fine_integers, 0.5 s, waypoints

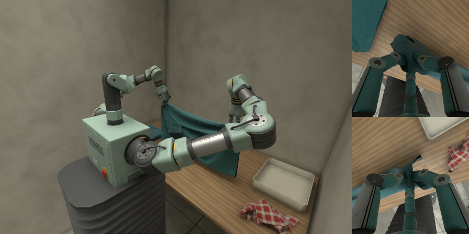R 531 -315 1189, 35 0 -94, -81 -50 -30, 3, tips 0 -11 144, 8 3 143, -8 4 143. L 534 258 1192, 34 0 -94, 81 -51 29, 4, tips 0 12 144, 8 -5 142, -8 -4 143. Base. Camera -254 -624 1531, 67 65 -36, 70 -71 2
53085,-31490,118940,-25364,14667,-4584,337,0,-1147,14369,800,276,14250,-837,359,14260,53363,25814,119226,25473,14585,4407,414,0,1158,14369,840,-545,14237,-787,-352,14269,0,0,0

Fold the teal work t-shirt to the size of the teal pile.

53002,-31516,119012,-25413,14704,-4467,1513,0,779,13149,-1700,-1017,12252,1658,-916,12321,53074,25991,119940,25451,14576,4456,1370,0,-846,13072,-1576,857,12363,1680,941,12285,0,-2,3
